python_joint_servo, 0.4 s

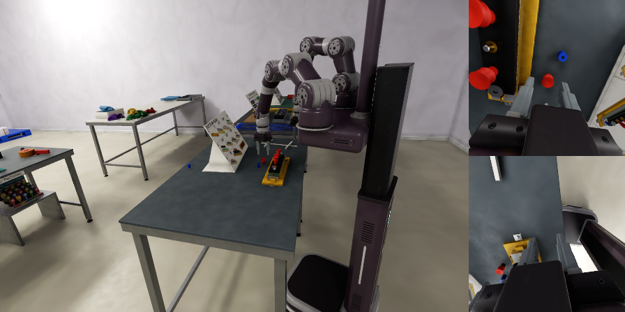R joints 16 15 55 104 0 6 54, 318 -262 122, 0 0 -100, -94 -34 0, 34. L joints -33 52 32 66 0 30 144, 438 -61 76, -1 0 -100, 94 35 -1, 44. Torso joints 866. Base. Camera -248 1032 569, 59 -72 -36, -79 -61 -7
right.servo_j([0.272, 0.267, 0.966, 1.806, 0.009, 0.097, 0.938])
right.gripper.move(0.034)
left.servo_j([-0.583, 0.916, 0.553, 1.149, 0.005, 0.530, 2.506])
left.gripper.move(0.044)
torso.move(0.866)
base.move(0.000, 0.000, 0.000)

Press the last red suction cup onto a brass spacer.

right.servo_j([0.272, 0.268, 0.966, 1.805, 0.012, 0.099, 0.934])
left.servo_j([-0.591, 0.991, 0.533, 1.085, 0.004, 0.528, 2.515])
